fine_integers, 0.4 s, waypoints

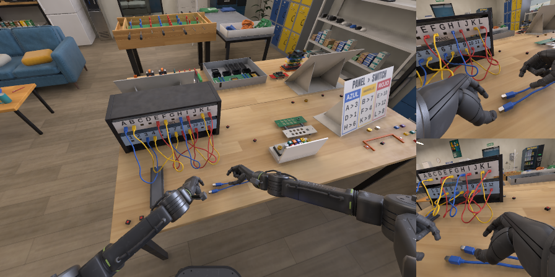R 471 -93 56, -8 74 -67, 99 10 0, 17, tips 13 19 104, 13 60 105, 5 36 62, -8 33 55, -17 33 50. L 424 19 56, 12 -52 -85, -97 -23 0, 17, tips 12 -18 104, 13 -60 105, 6 -37 62, -8 -34 55, -18 -33 50. Base. Head 0 48. Camera 132 -1 689, 67 0 -75, 0 -100 0
47097,-9266,5579,-16269,-17987,-7195,1698,1267,1866,10407,1317,6008,10481,508,3641,6249,-823,3333,5499,-1749,3311,4975,42404,1924,5592,21382,-16940,6105,1723,1250,-1848,10429,1281,-6003,10527,557,-3660,6233,-844,-3366,5517,-1814,-3309,4962,0,0,0,-6,8394

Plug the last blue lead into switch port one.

47097,-9211,5587,-16389,-18081,-7120,1688,1278,1834,10412,1310,6028,10484,476,3650,6236,-827,3332,5494,-1804,3327,4970,42594,1136,4970,21347,-16943,6105,1541,1250,-2048,10429,1281,-5803,10527,551,-3662,6164,-849,-3359,5517,-1790,-3313,4967,-11,27,1,-10,8394
